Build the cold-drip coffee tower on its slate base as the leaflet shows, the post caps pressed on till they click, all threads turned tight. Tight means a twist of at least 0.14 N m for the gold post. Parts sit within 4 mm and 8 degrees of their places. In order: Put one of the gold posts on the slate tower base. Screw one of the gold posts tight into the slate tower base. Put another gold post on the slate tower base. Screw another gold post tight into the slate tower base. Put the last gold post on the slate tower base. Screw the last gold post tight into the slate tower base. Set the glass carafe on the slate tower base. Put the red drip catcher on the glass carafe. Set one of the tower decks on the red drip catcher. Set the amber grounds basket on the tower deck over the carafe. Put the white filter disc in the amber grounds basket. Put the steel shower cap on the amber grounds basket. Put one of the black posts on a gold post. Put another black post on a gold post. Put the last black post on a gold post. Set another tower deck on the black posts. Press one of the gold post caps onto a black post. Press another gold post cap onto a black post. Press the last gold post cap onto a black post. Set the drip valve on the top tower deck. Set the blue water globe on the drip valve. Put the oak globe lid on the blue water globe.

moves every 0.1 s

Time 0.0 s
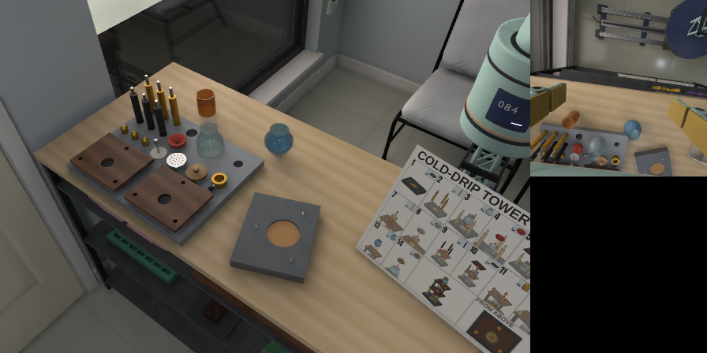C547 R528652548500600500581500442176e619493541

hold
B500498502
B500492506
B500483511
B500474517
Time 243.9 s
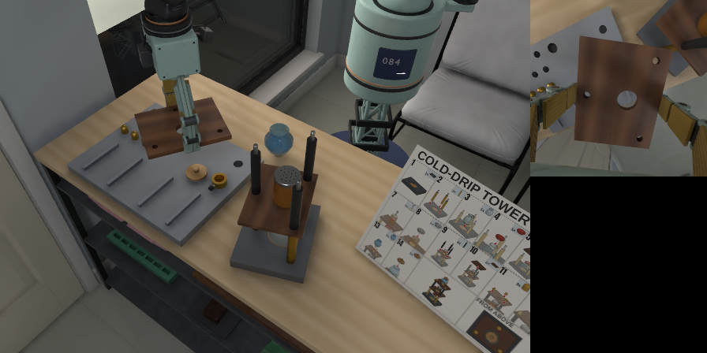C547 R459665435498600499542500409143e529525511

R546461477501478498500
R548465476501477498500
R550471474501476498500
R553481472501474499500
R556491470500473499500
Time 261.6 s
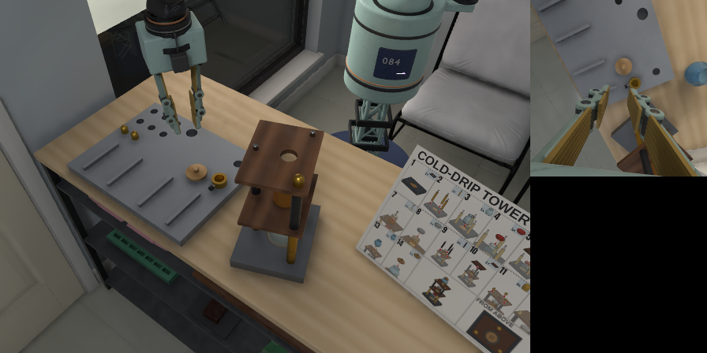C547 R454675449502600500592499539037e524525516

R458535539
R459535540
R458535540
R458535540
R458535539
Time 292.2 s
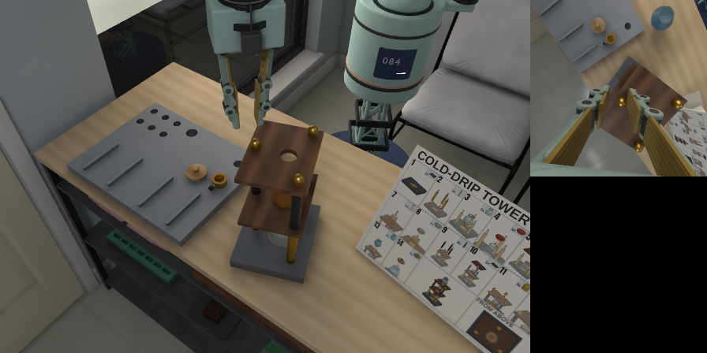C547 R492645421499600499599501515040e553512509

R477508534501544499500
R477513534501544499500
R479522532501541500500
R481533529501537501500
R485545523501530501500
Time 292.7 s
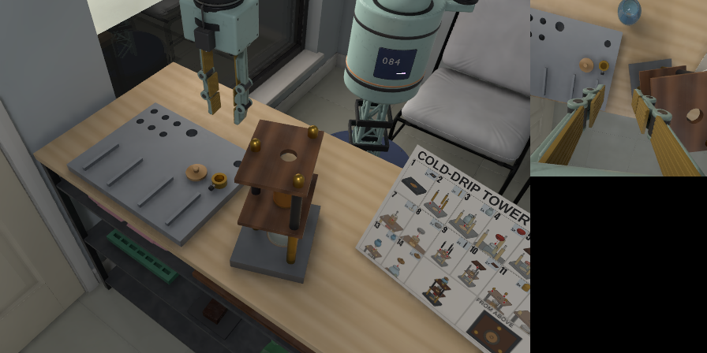C547 R481656437500600500583500445054e546511515

R488554518501523500500
R490560514500519501500
R491562513500517501500
R493562513500516501500
R492562512500515501500
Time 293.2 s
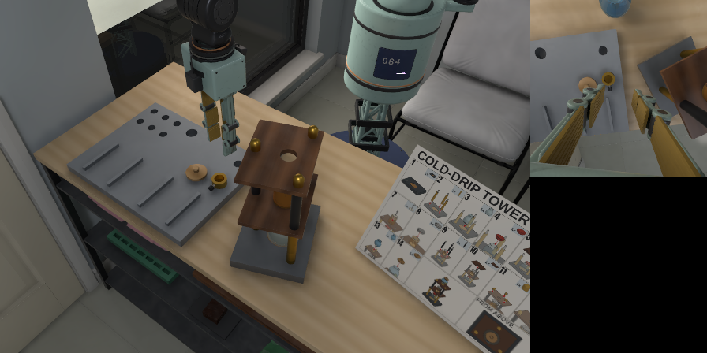C547 R476688444501600501560500420054e535522510

R492562513500515501500
R492559512500515501500
R493552510499513501500
R495543508499510502500
R497529506499506502500
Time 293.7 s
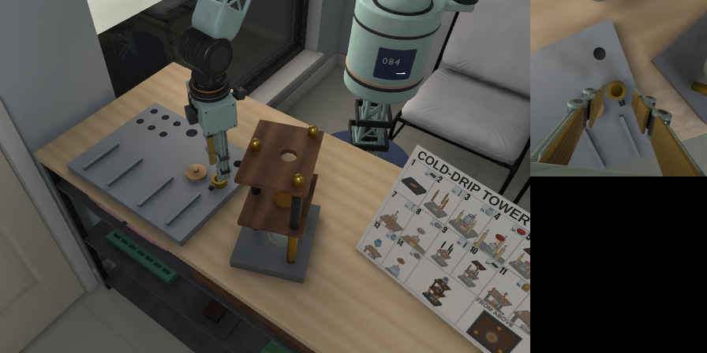C547 R472715450501600501540500408054e523538504

R498517503500504501500
R499507502500502501500
hold
hold
hold
hold
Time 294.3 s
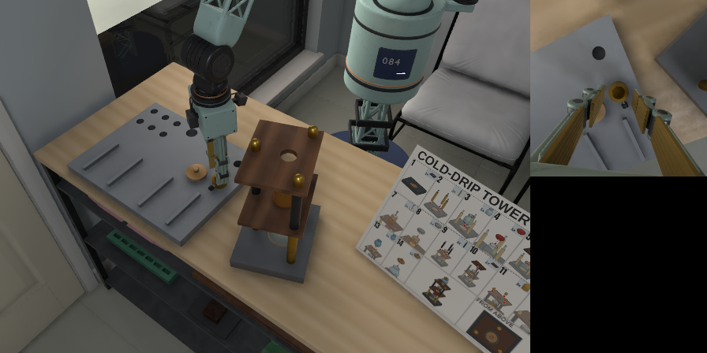C547 R472718450500600500538500407054e522540503

R500505500
R499510499
R499515499
R500515500
R501513500
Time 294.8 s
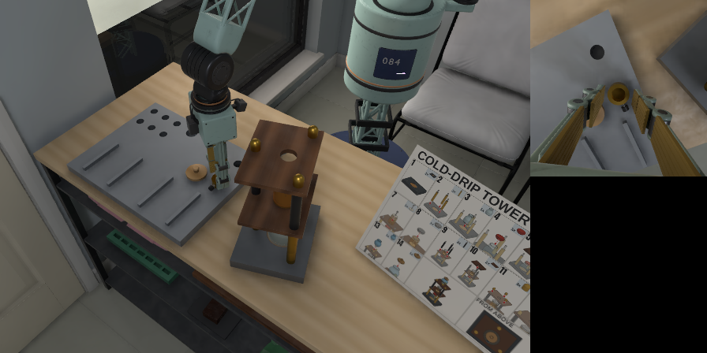C547 R472723450500600501538500407054e520544501

R500509500
hold
hold
R500500500
R500500500500500500476
hold
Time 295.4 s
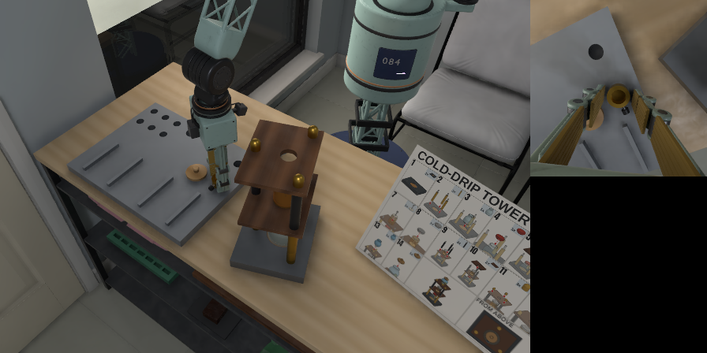C547 R472725450500600500538500407054e520545500

R500500500
hold
hold
hold
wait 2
R500492500
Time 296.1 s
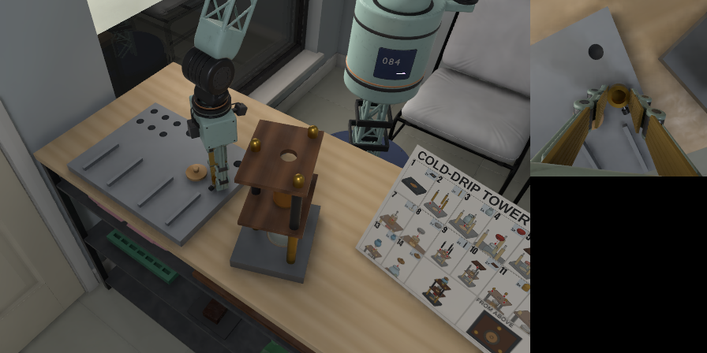C547 R472725450500600500538500407040e520545500

R500482500
R502464499500498500500
R503451497500496500500
R507440493501491499500
R510436490501487499500
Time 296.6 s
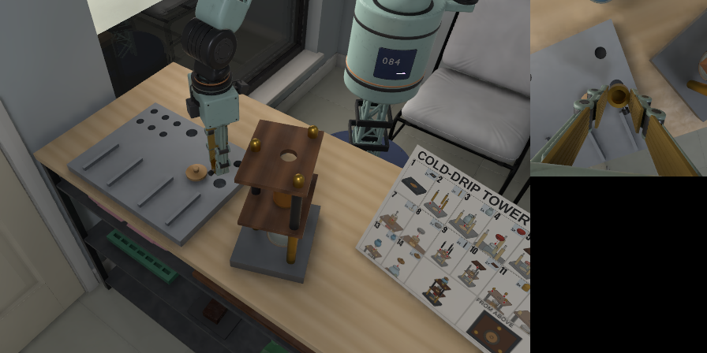C547 R473706449499600499544500410040e527532506

R512436487501485499500
R513436487501484499500
R513437487501483499500
R513437486501482499500
R513436486501482499500
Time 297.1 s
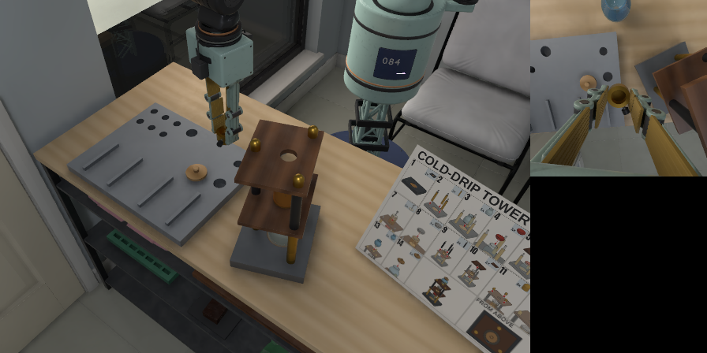C547 R480673442499600500568500426040e541515513

R514438485501481499500
R517442482501477499500
R522449477500471499500
R527460471500464499500
R531472468501459499500
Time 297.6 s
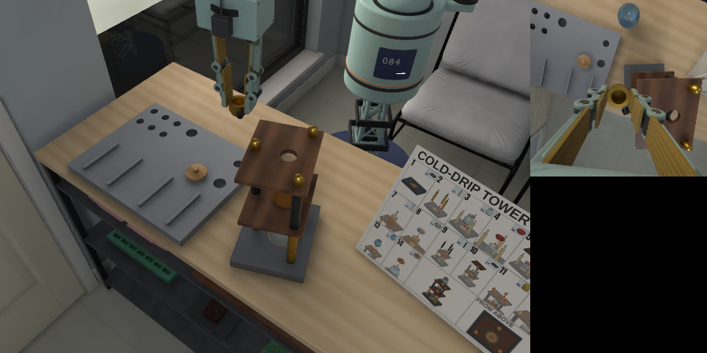C547 R490645432499600500594501465040e553506517

R534481465501456499500
R536488464500454499500
R535498464499454499500
R533508466499457499500
R527518472499464499500
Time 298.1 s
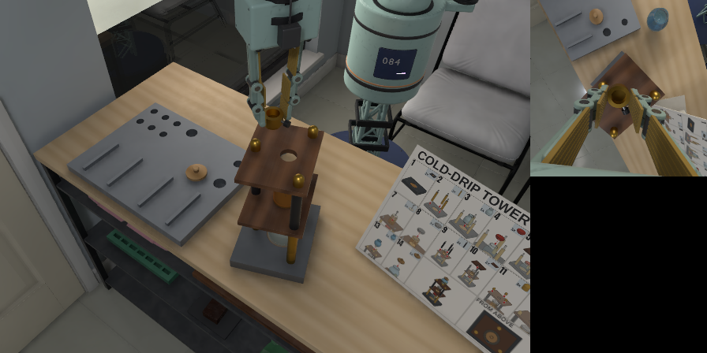C547 R508641415499600501590500544040e562508508

R521523479499473499500
R513520487498483499500
R508513493498490499500
R503505497
hold
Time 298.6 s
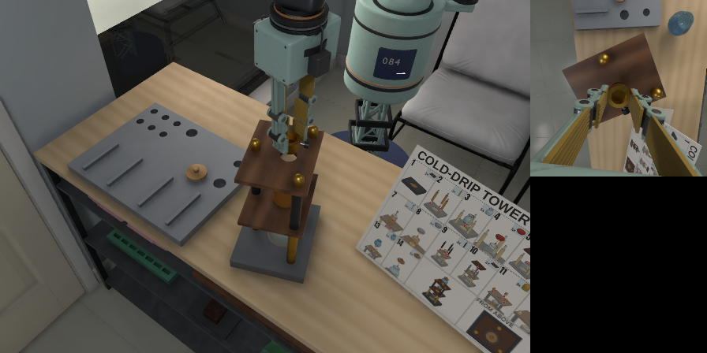C547 R515649408500600500573500569040e564512502

R500500500500500500500
hold
hold
R500502500
R500504500500499500500
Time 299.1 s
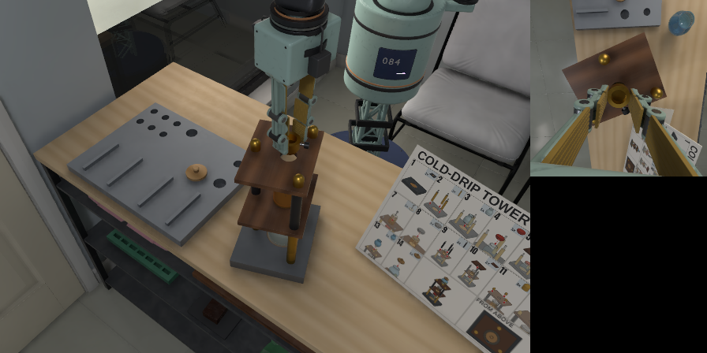C547 R515649408500600500572500569040e564512502

R499505500
R499504501
R500504501
R501504500
R500506500
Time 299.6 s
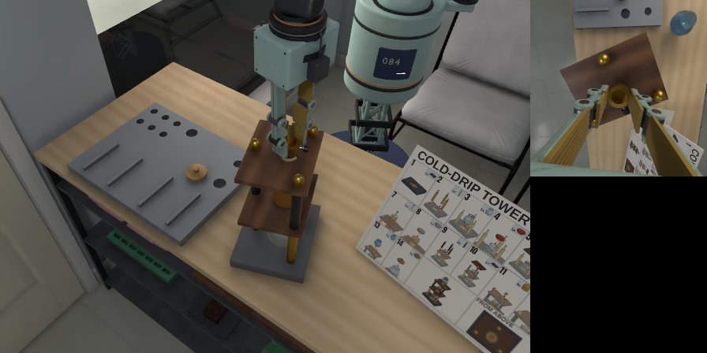C547 R515652408500600500572500570040e563513501

R500507500
R500508500
R500507500
R500506500
R500504500
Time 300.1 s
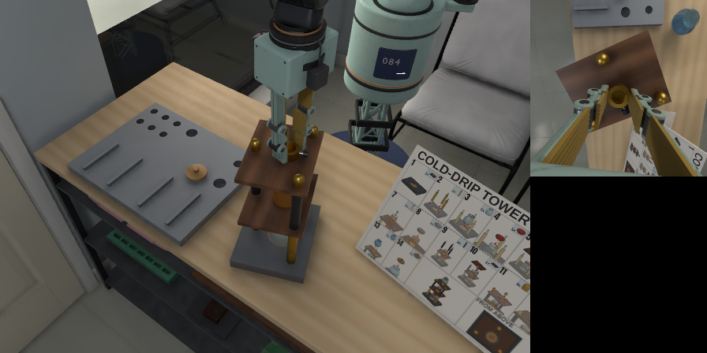C547 R515655408500600500572500570040e562514500

hold
hold
R500502500500500500514
hold
hold
hold
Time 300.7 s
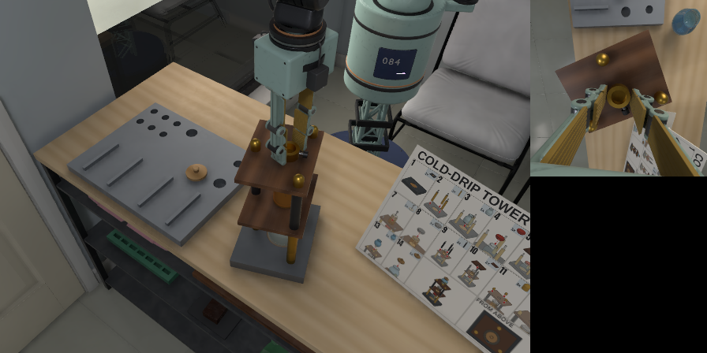C547 R515656408500600500572500570053e562514500

hold
hold
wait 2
R500492500
R500483503
R500473514500501500500
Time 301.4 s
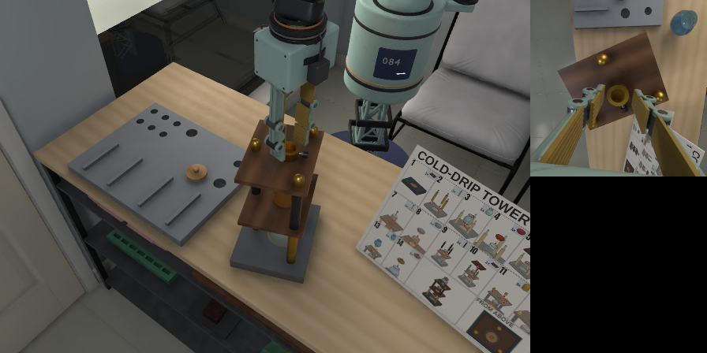C547 R515651409500600500572500570054e563513501

R499471528500501500518
R499482546500502500500
R500496560500503499500
R500507567501504499500
R499511567
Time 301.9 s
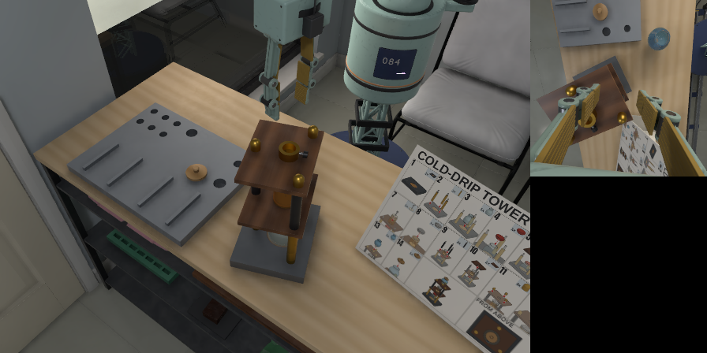C547 R514647436500600498575501566072e566499520

R499522563502503500500
R499533557502503500500
R499545549503503499500
R500552542
R500557538502502500500
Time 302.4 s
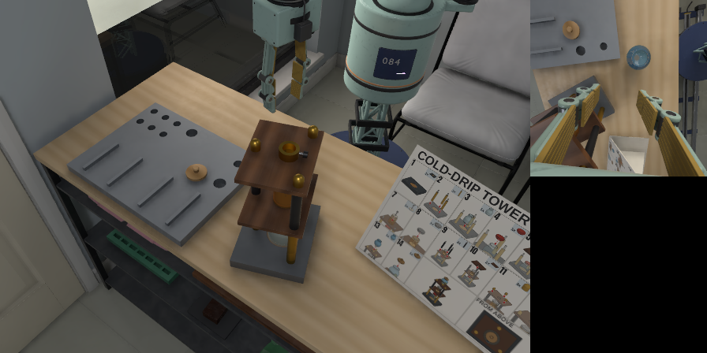C547 R513668462501600499578500563072e561496528

R500557538
R500555538501502501500
R500553536501502500500
R500547532
R499539526501501501500
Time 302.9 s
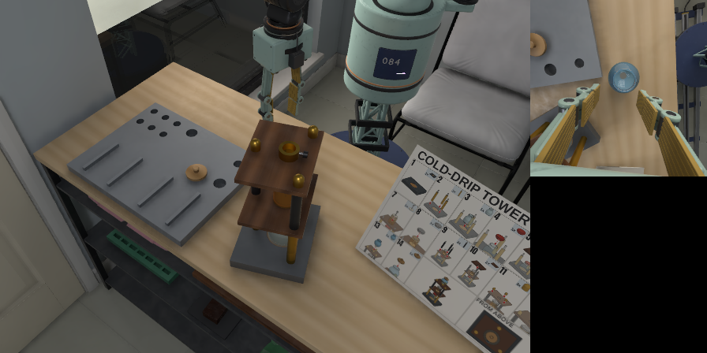C547 R513695481501600499580499560072e548505522

R500527517
R501517510501501501500
R500507505
R500502502
hold
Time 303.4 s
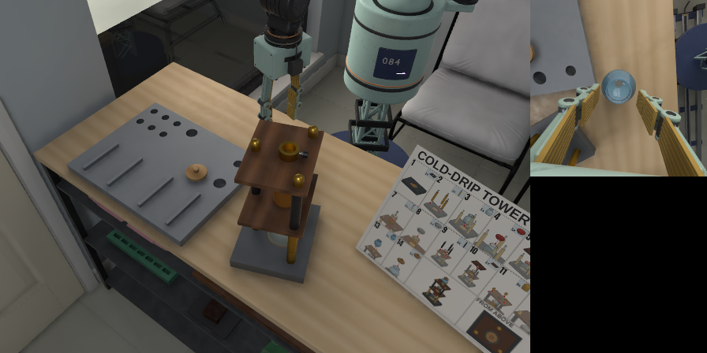C547 R513702485500600500580500560072e544509520

hold
R500506500500500500500
R500512500
R500519500
R501520500
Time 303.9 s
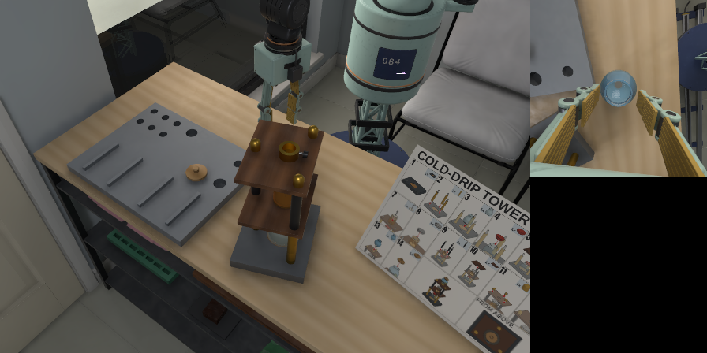C547 R513707485500600500580500560072e542512517

R500517500
R500511500
hold
hold
R500500500
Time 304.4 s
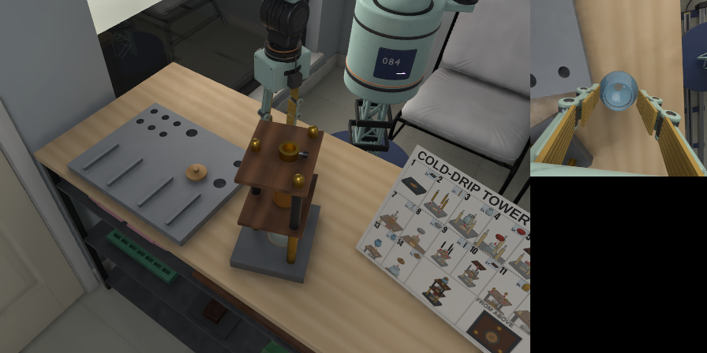C547 R513711485500600500580500560072e539515515

R500500500500500500472
hold
hold
hold
hold
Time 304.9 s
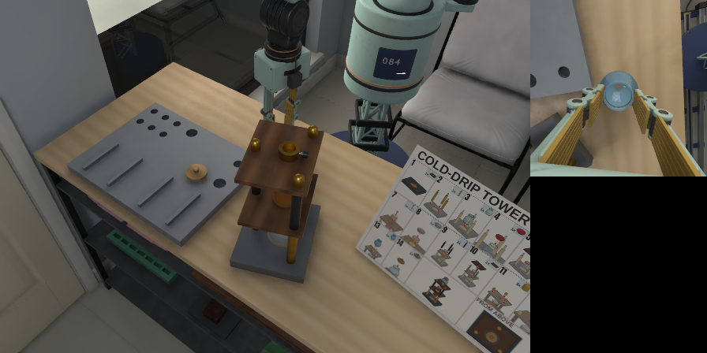C547 R513711485500600500580500560055e539515515

hold
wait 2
R500492500
R500482498
R500465493
R500451486500501500500
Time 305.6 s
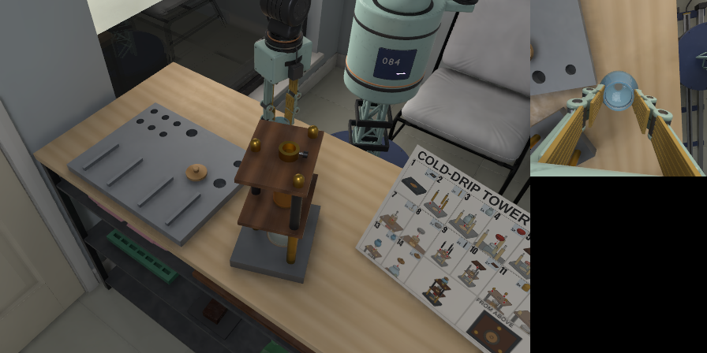C547 R513701483500600500580500559055e543510518

R501443478
R501441470500501500500
R500442464500502499500
R500442463500502499500
R500442463
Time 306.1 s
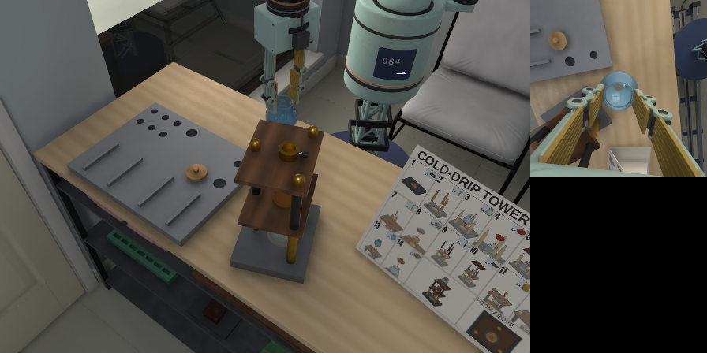C547 R513671467500600501582500557055e559497527

R500442463500501500500
R500442464499502500500
R500442464499502499500
R500442464499502499500
R500443462
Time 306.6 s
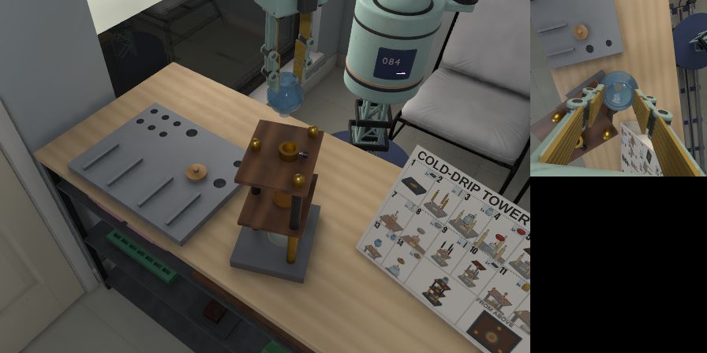C547 R514641448500600500584500554055e568492531

R500450455500502500500
R500458448500503500500
R500473440499503500500
R500486438499503500500
R500499442
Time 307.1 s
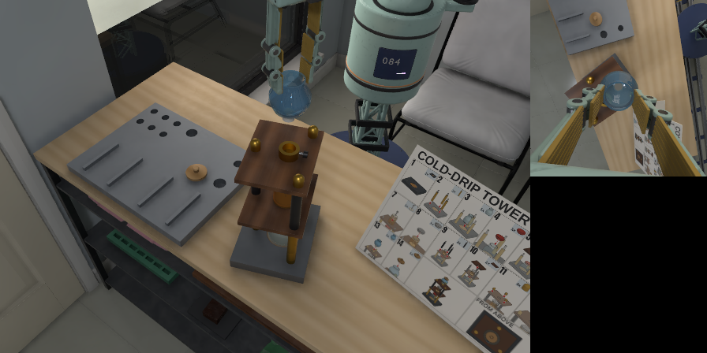C547 R515624420500600502586499550055e569499518

R500508452498502500500
R500511468
R500509481
R500505492
R499501497
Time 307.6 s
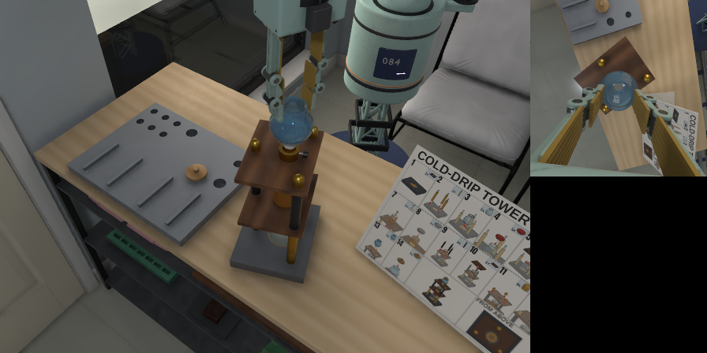C547 R515628408500600501587499549055e566507507

R499500500499501500500
R500500500
hold
hold
R500502500
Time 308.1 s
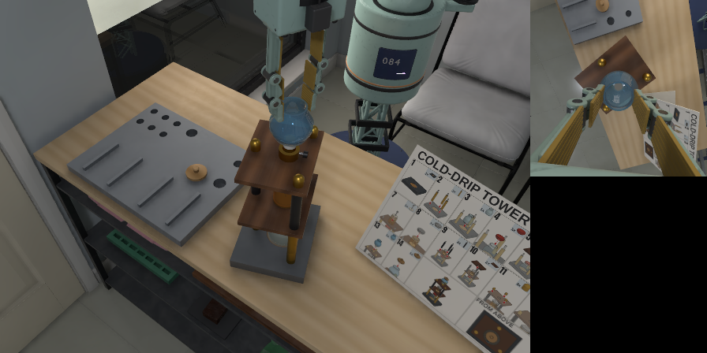C547 R515628408500600500587500548055e566507508

R500504500
R500504500
R500504500
R500504500
R500505500
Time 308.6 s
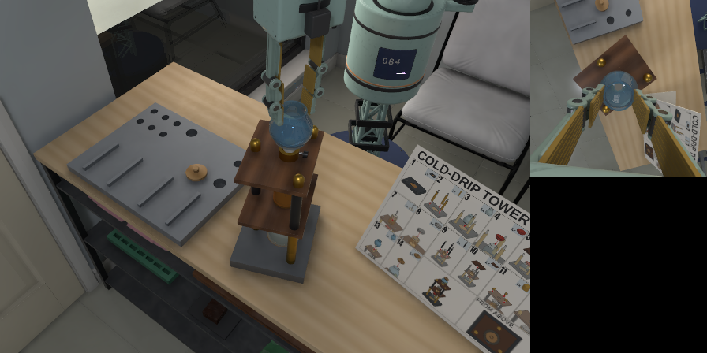C547 R515631408500600500587500548055e566507507

hold
hold
hold
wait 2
R500504500
R500508500
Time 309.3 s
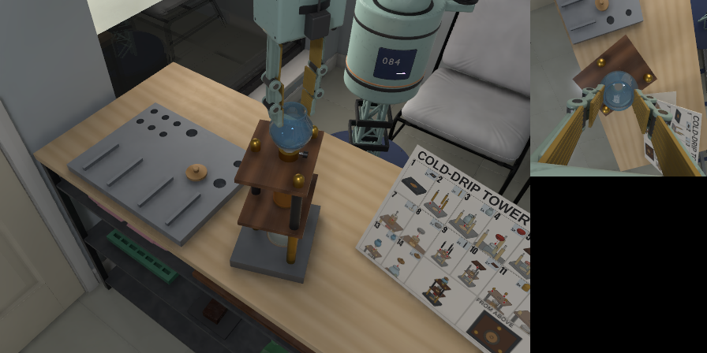C547 R515632408500600500587500548055e566507507

R499509500
R500507500500500500513
hold
hold
hold
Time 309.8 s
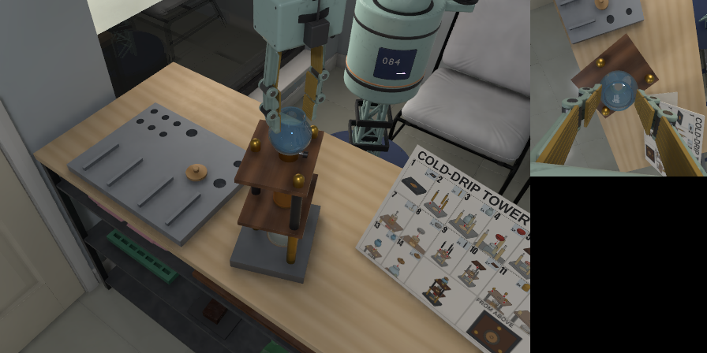C547 R515635408500600500587500548068e565508506

hold
hold
hold
R500493500
R498484501
R490474508
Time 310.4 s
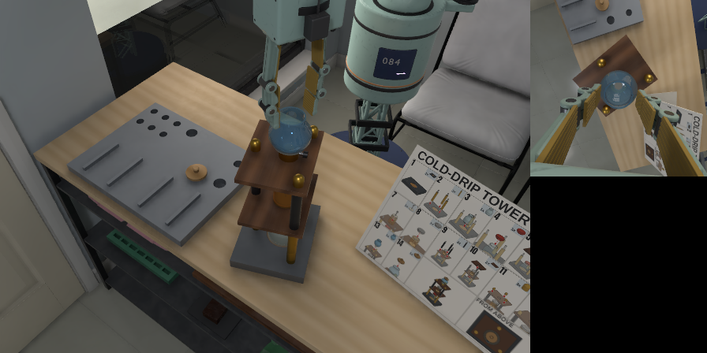C547 R514630408500600500587500549068e566507507

R481471516500501500464
R468485527500502500500
R461505534500503500500
R458528535
R461539533501502500500
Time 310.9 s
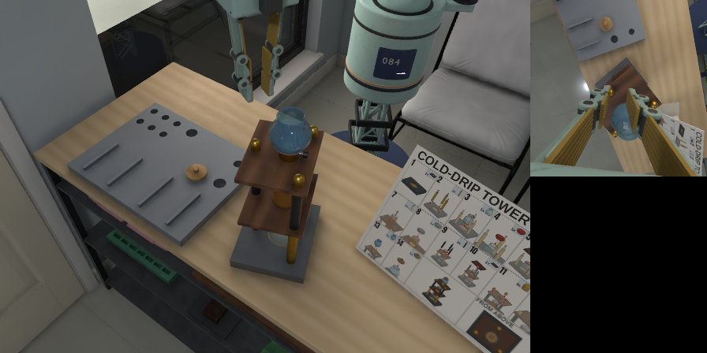C547 R496631423501600499589500545032e559504515

R464546531501503500500
R465549530
R468550528500502501500
R471552525500502502500
R473555523500502502500
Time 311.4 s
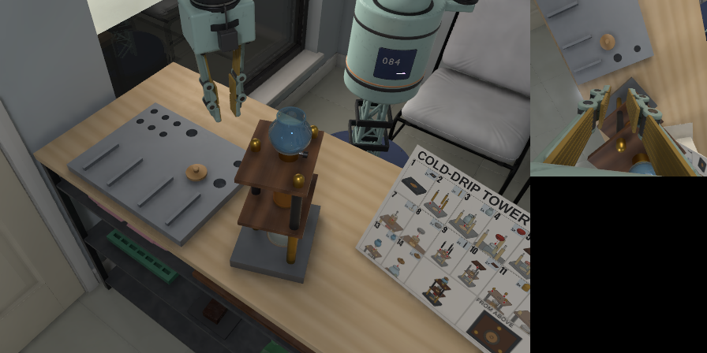C547 R480657437502600500591499542032e545511516

R475557521
R476558521500502502500
R476559520
R476558520500502502500
R476557520
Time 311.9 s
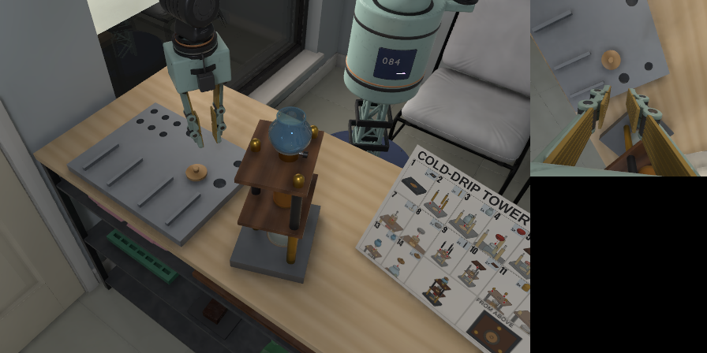C547 R467687448501600500592499539032e530524512

R477557520
R478556519500501502500
R481549516500502502500
R485540513
R490526509
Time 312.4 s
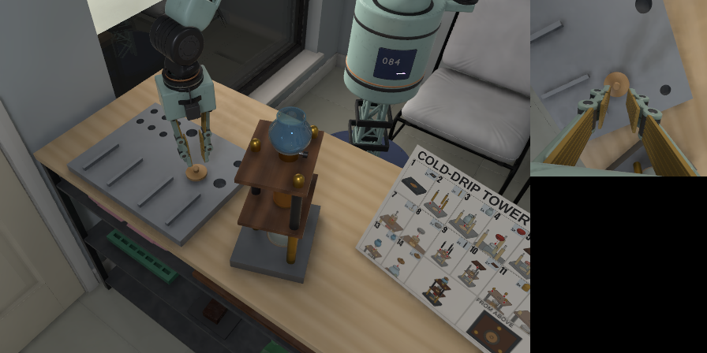C547 R457712457501600501593499537032e516540510

R493517505
R497507501
hold
hold
hold
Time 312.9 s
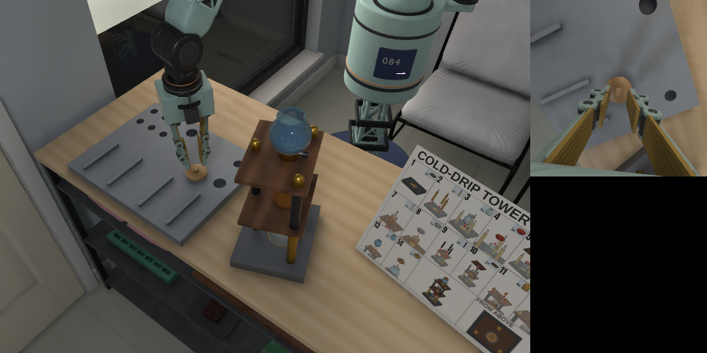C547 R456715457500600500593500537032e514542509

R500504500
R500508500
R500513500
R500514500
R500512500
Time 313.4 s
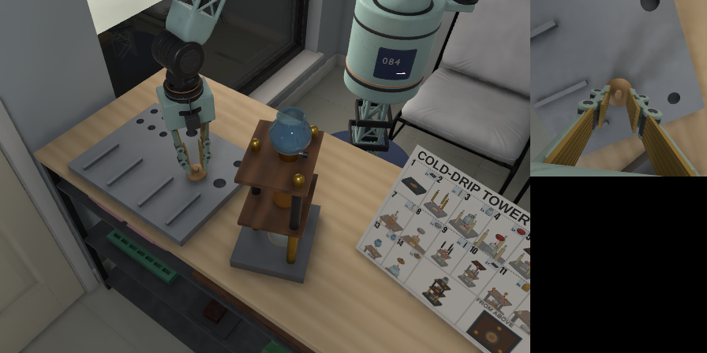C547 R456720457500600501593500537032e512545508

R500507500
R500503500
hold
hold
R500500500500500500468
hold
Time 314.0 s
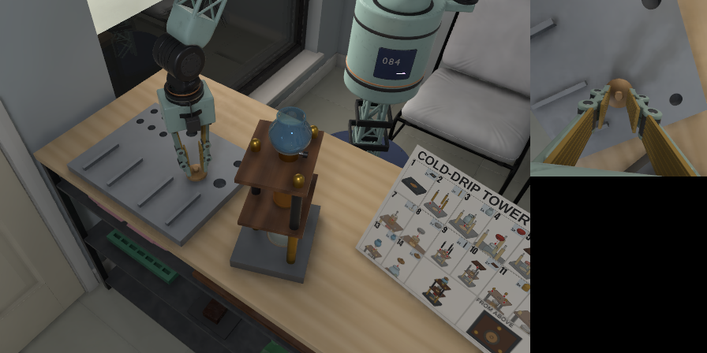C547 R456722457500600500593500537032e512546507

hold
hold
hold
hold
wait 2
R501492500
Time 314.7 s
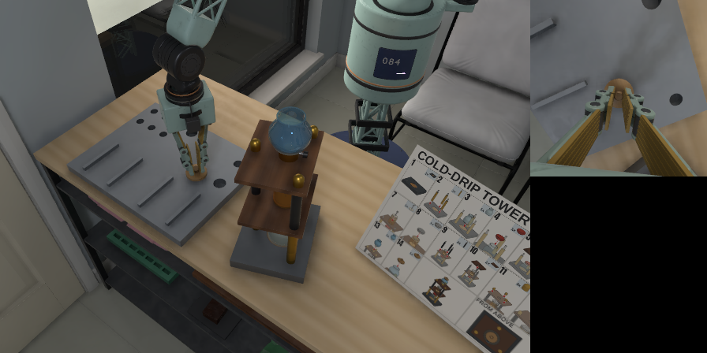C547 R456722457500600500593500537016e512546507

R502482499
R505466496
R509454492
R517445486
R523443481
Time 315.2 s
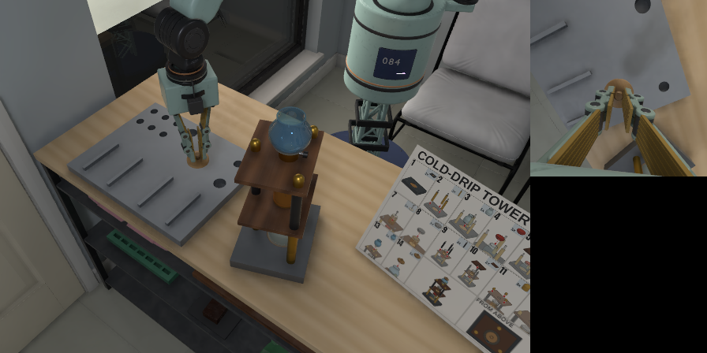C547 R459703454499600499593501537016e520534511

R526443478
R527443477
R527443477
R527444477500500498500
R527444477
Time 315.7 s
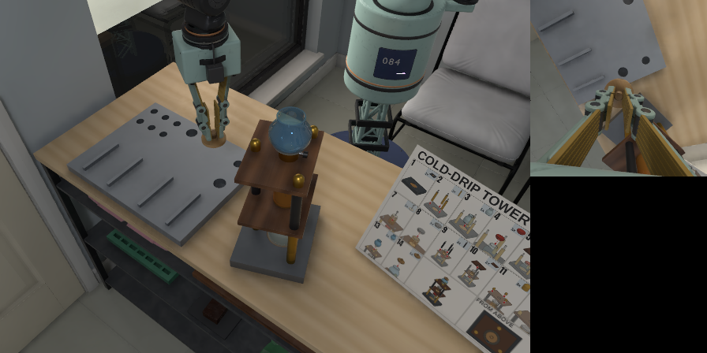C547 R473674443498600500593502537016e537518513

R526443477
R527443477
R527444477
R527444477
R526443476
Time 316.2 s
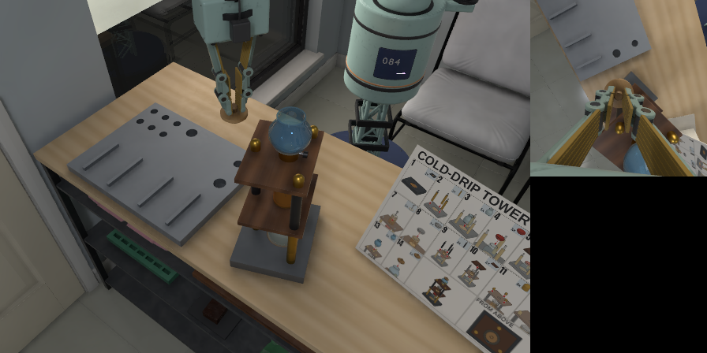C547 R487644431499600499593501537016e552507516

R527444476
R529446475
R534459471
R539474466
R538494467
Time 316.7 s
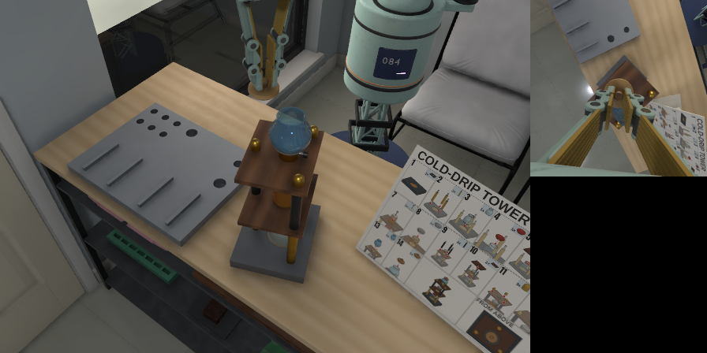C547 R504621417499600500593501537016e563503515

R533508472
R522513480
R513509488
R506504495
hold
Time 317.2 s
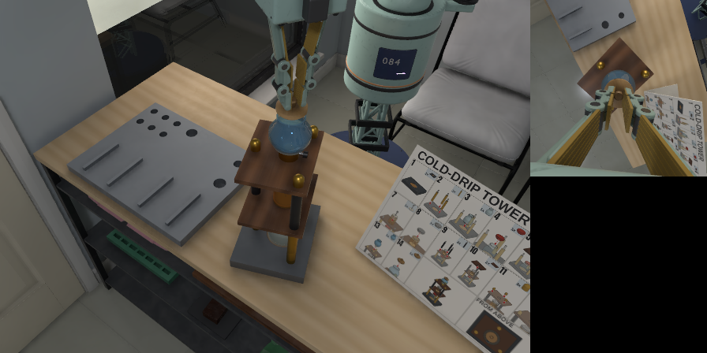C547 R515624408500600500593500537016e567506509

hold
hold
R500502499
R500504499
R500505499
